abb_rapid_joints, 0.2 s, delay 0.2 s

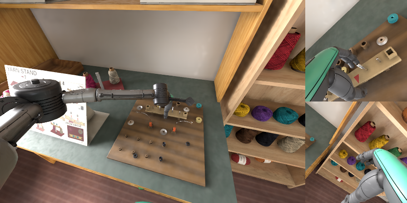R joints 46 90 10 118 97 -102 29, 352 -371 435, 0 1 -100, 100 0 0, 96, tips 15 -12 123, 21 106 124, 4 106 125, -13 107 122, -28 104 102. L joints 79 33 -92 100 39 -68 75, 537 42 45, 0 0 -100, -100 6 0, 56, tips 15 -12 125, 23 -82 126, 6 -83 126, -10 -40 66, -21 -40 60. Torso joints 271. Base. Head 12 39. Camera 126 18 509, 70 17 -70, 21 -98 -2
T_ROB_R: MoveAbsJ [46.2,90.3,10.2,117.7,97.0,-102.1,28.7], vmax, fine, tool0;
T_ROB_R: g_MoveTo 96.0;
T_ROB_R: Set_thumb [14.9,-12.1,123.0];
T_ROB_R: Set_index [21.1,105.7,124.2];
T_ROB_R: Set_middle [4.0,106.4,125.3];
T_ROB_R: Set_ring [-12.5,106.7,121.6];
T_ROB_R: Set_little [-28.1,104.4,102.2];
T_ROB_L: MoveAbsJ [79.3,32.6,-92.4,99.7,38.5,-68.2,74.7], vmax, fine, tool0;
T_ROB_L: g_MoveTo 55.8;
T_ROB_L: Set_thumb [14.6,-11.5,124.6];
T_ROB_L: Set_index [23.5,-82.2,125.6];
T_ROB_L: Set_middle [6.0,-82.6,125.6];
T_ROB_L: Set_ring [-10.4,-40.0,66.2];
T_ROB_L: Set_little [-21.3,-39.5,59.7];
Set_torso [271.1];
Set_base [0.0,0.0,0.0];
Set_head [12.3,38.7];

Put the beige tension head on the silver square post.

T_ROB_R: Set_thumb [14.9,-12.0,123.1];
T_ROB_R: Set_index [21.1,105.6,124.2];
T_ROB_R: Set_ring [-12.6,106.7,121.6];
T_ROB_L: MoveAbsJ [79.3,32.6,-92.4,99.7,38.4,-68.2,74.8], vmax, fine, tool0;
T_ROB_L: g_MoveTo 46.1;
T_ROB_L: Set_thumb [14.6,-15.5,124.6];
T_ROB_L: Set_index [23.5,-76.2,125.6];
T_ROB_L: Set_middle [6.0,-75.7,125.6];
T_ROB_L: Set_ring [-10.5,-39.9,66.2];
T_ROB_L: Set_little [-21.3,-38.6,59.6];
Set_base [0.0,-0.2,0.0];
Set_head [12.4,38.7];
